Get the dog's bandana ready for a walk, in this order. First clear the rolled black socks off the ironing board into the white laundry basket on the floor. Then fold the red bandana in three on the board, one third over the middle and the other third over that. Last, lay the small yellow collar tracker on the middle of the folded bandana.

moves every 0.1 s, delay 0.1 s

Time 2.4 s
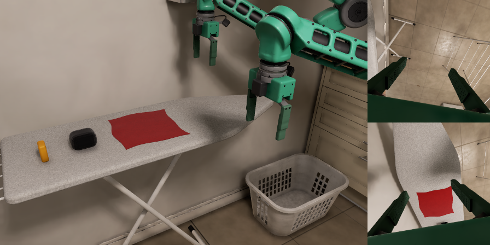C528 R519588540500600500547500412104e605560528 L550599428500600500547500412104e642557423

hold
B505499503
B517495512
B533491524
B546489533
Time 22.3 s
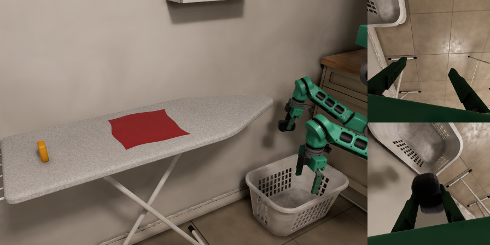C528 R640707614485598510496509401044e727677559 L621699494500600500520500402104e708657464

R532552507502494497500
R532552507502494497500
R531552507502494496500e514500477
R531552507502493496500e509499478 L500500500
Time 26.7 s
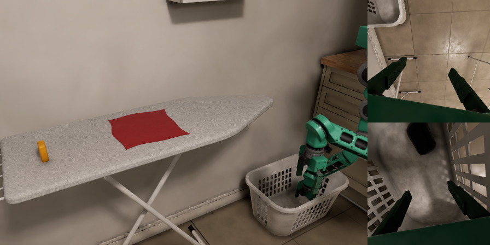C528 R682829613501598519541516410088e720689558 L621699494500600500520500402104e708656464

R495438508499505503500
R494438508499505502500e521487472
R492439509499505502500e517488476
R492438509498506503500e514488480
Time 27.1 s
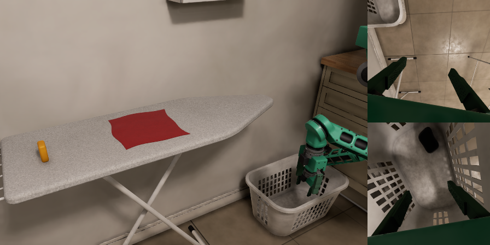C528 R680805616499599517535516408088e728684546 L621699494500600500520500402104e708657464

R492439507498506503500e511488483
R490439506498506503500e510489488
R487440505499506502500e510491492
R484440504499506503500e509492497
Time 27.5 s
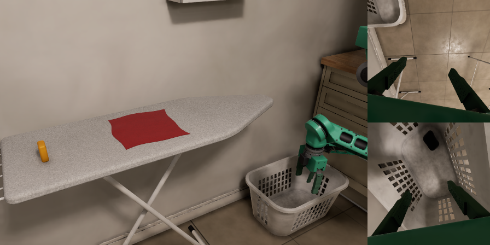C528 R676781618496599515528516405088e732679541 L621699494500600500520500402104e708657464

R482441503498506503460e508494500
R480441501498506503460e506496503
R477442499498506503460
R475442498498507503500
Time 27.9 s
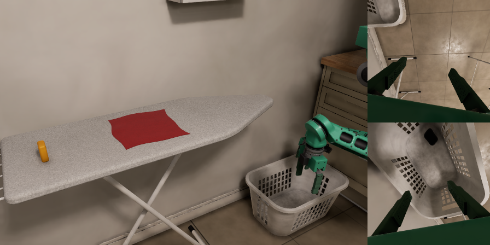C528 R670759619493599514520515403088e735677541 L621699494500600500520500402104e708656464

R472443497498507503500
R471445495498507503460
R468446494498506504463
R468447493497506504500
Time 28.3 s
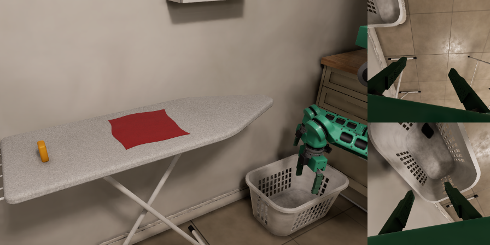C528 R659737618490599513510514401064e735678548 L621699494500600500520500402104e708656464

R467448493497507503500
R467447493498507503500
R466447493498507503500
R467447493498506504500
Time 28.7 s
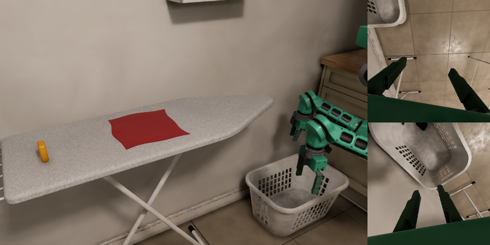C528 R647717615487598511501511401040e729680558 L621699494500600500520500402104e708656464

R469450493498506504500
R474457494498505503500
R480468495498504502500
R489483497
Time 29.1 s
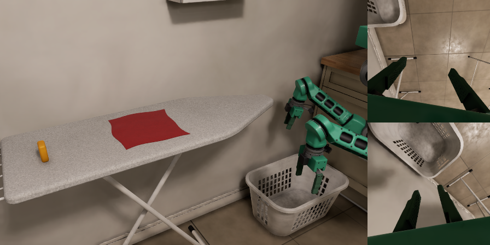C528 R635699613483598510493509401040e719679566 L621699494500600500520500402104e708656464

hold
hold
hold
hold
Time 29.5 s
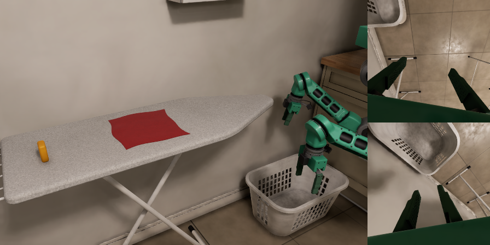C528 R634696612483598509492508401040e718679566 L621699494500600500520500402104e708656464

R500499501
R500497501 L500497500
R500493500e501492500 L500493500e500493500
R500489500e501486500 L500488500e500488500
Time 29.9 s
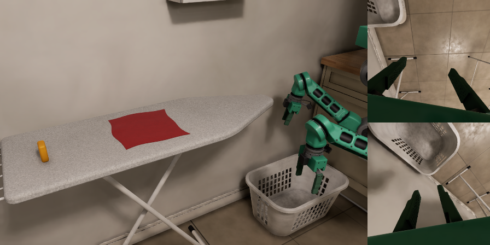C528 R634695613482598510492508401040e717678566 L621699494500600500520500402104e708656464

R500484500e501481499 L500484500e500483500
R500480500e500480500 L500480500e500480500
R500476500e500478500 L500476500e500477500
R500472500e499475501 L500472500e499474500
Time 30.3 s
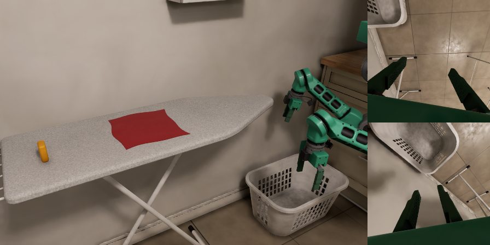C528 R634689612483598509492508401040e718671566 L621692494500600500520500402104e708648464

R500470500e498473501 L500470500e499472500
R500471500e499473501 L500471500e500472500
R500473500e500473500 L500473500e500474500
R500475500e500474500 L500475500e500475500
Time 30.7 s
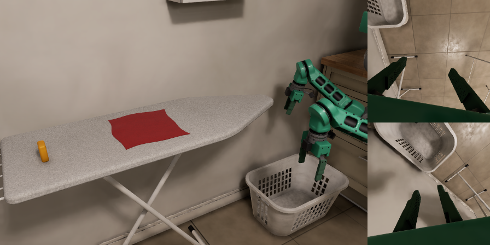C528 R634678613483598510491508401040e717660566 L621681494500600500520500402104e708638464

R500475500e500475500 L500475500e500475500
R500476500e500476500 L500476500e500475500
R500475500e500475500 L500475500e500475500
R500476500e501475500 L500476500e500476500
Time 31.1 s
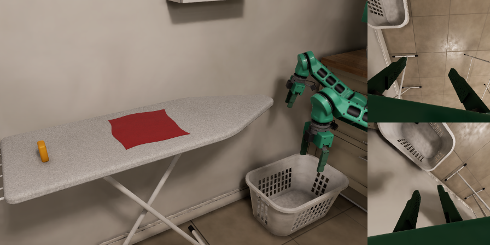C528 R634668613483598510492508401040e717651566 L621671494500600500520500402104e708628464

R500476500e500475500 L500476500e500476500
R500475500e500476500 L500476500e500475500
R500475500e500475500 L500475500e500475500
R500475500e500475500 L500475500e500475500
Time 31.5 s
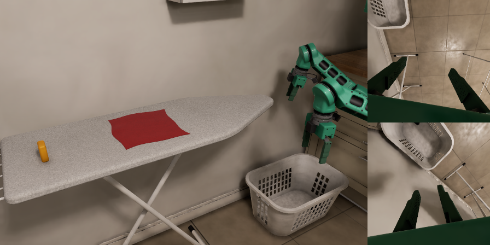C528 R634658613483598510492508401040e717641566 L621662494500600500520500402104e708619464

R500477500e501476500 L500477500e500476500
R500475500e500476500 L500475500e500475500
R500477500e500476500 L500477500e500476500
R500476500e500476500 L500475500e500476500
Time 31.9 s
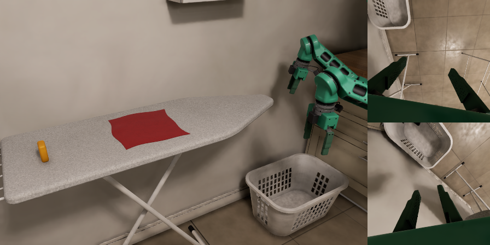C528 R634649613483598510492508401040e717632566 L621653494500600500520500402104e708609464

R500476500e500476500 L500476500e500476500
R500475500e500476500 L500475500e500476500
R500476500e500476500 L500476500e500476500
R500477500e500477500 L500477500e500477500
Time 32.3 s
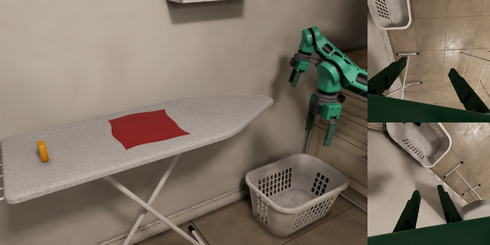C528 R634640613483598510492508401040e717623566 L621643494500600500520500402104e708600464

R500478500e500477500 L500478500e500477500
R500477500e500477500 L500478500e500477500
R500477500e500477500 L500477500e500477500
R500477500e500477500 L500477500e500477500
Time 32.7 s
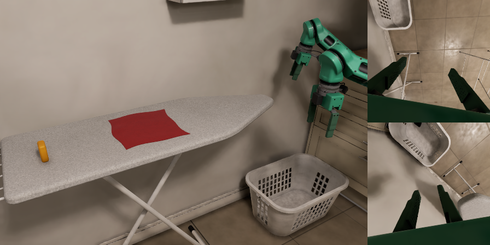C528 R634631613483598510492508401040e717614566 L621635494500600500520500402104e708592464

R500477500e500477500 L500477500e500477500
R500477500e500477500 L500477500e500477500
R500479500e501478500 L500479500e500478500
R500483500e502480499 L500482500e501480500
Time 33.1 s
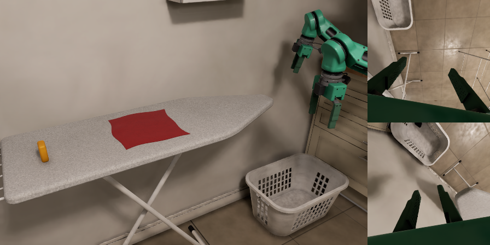C528 R634622613483598510492508401040e717605566 L621626494500600500520500402104e708583464

R500487500e502483499 L500487500e501484500
R500492500e501489499 L500492500e501490500
R500496500
hold
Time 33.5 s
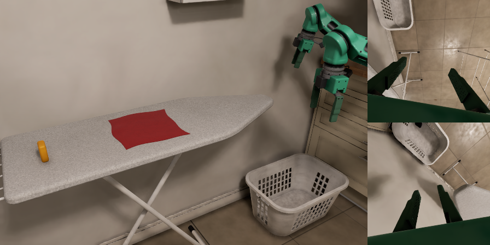C528 R634618613483598510492508401040e718601566 L621621494500600500520500402104e708578464

hold
hold
L500499500 B501500499
B507503491
B518509478
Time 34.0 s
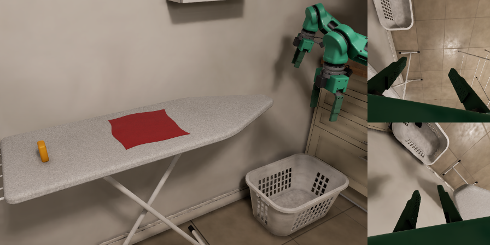C528 R634618613483598510491508401040e717601566 L620621494500600500519500402104e707578464

B530514462
B541518448
B549522437
B555524430
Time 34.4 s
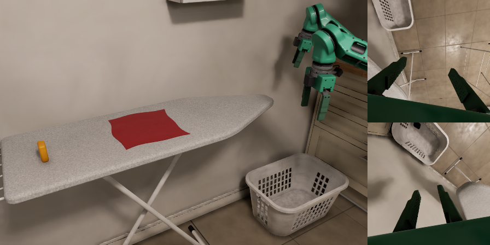C528 R634618614484598511480508402040e710601556 L607621498500600500508500400104e686578456

B559525426
B560525424
B558524427
B552522434
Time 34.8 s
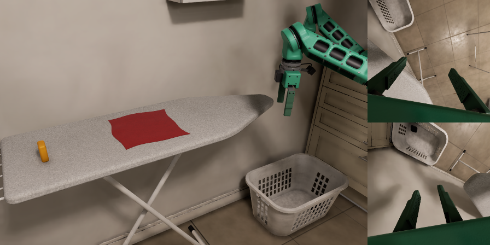C528 R635618615486598515459508409040e697601543 L583621508500600500486500401104e652578451

B544520443
B534515456
B523510470
B511505486
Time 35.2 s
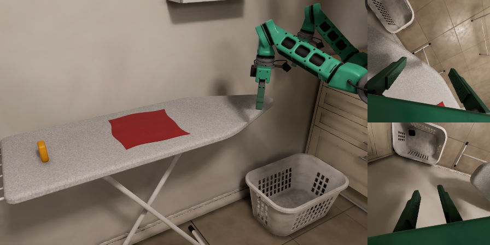C528 R635618617489598516446508416040e687601536 L568621518500600500471500404104e630578451

B505505491
B507512483
B514523468
B523533453
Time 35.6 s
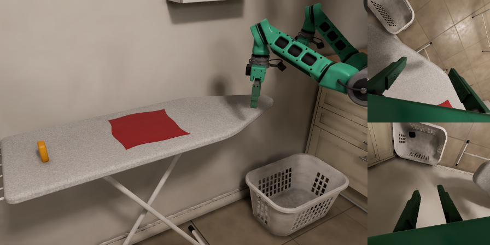C528 R638618616490598517442508419040e685601531 L566622521500600500467500406104e623578449

B530541441
B535546432
B537549426
B538550424
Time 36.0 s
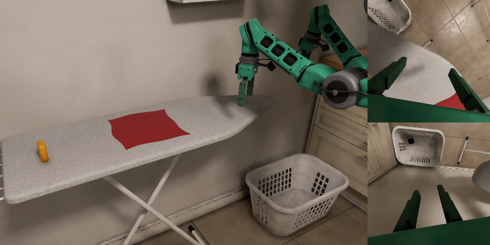C528 R642618606493598519429508430040e674601514 L555621525500600500451500413104e598578445

B538550425
B535547430
B531541438
B525533450
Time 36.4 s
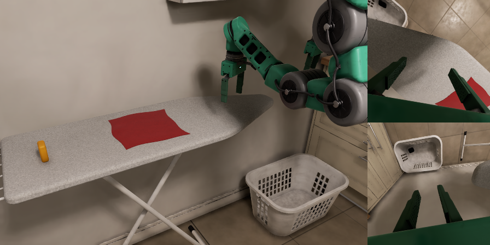C528 R646618594497598520416508447040e658601497 L543621533500600500434500425104e570578446

B518525463
B510514479
hold
hold
